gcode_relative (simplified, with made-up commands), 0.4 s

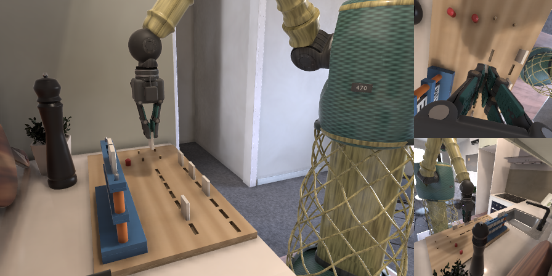R 720 -432 158, 0 -1 -100, -88 48 0, 7. Base. Camera 1230 186 381, -74 -60 -30, -63 78 0

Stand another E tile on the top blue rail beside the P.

G91 G1 X84.4 Y41.8 Z63.3 A0.4 B0.2 C0.0 S0.4
